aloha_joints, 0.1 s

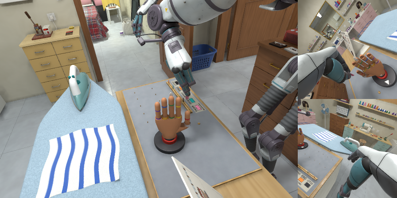R joints 76 76 -43 113 -94 63 -156, 661 -364 267, -6 25 -97, 97 24 0, 119, tips 21 -14 152, 30 130 154, 6 130 154. L joints 139 22 -128 98 99 -109 142, 667 190 225, -27 19 -94, -12 -98 -17, 0, tips 22 -50 153, 25 -66 155, 9 -55 78. Torso joints 477. Camera 873 661 573, -13 -79 -60, -97 22 -10
[2.427, 0.392, -2.234, 1.711, 1.727, -1.905, 2.470, 0.00, 0.022, -0.050, 0.153, 0.025, -0.066, 0.155, 0.009, -0.055, 0.078, 1.330, 1.331, -0.752, 1.970, -1.633, 1.107, -2.721, 1.00, 0.021, -0.014, 0.152, 0.030, 0.130, 0.154, 0.006, 0.130, 0.154, 0.477]

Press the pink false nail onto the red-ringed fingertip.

[2.400, 0.404, -2.248, 1.668, 1.747, -1.919, 2.510, 0.00, 0.022, -0.060, 0.149, 0.027, -0.056, 0.151, 0.009, -0.056, 0.078, 1.329, 1.332, -0.752, 1.969, -1.630, 1.106, -2.725, 1.00, 0.021, -0.013, 0.152, 0.030, 0.130, 0.154, 0.006, 0.130, 0.155, 0.477]
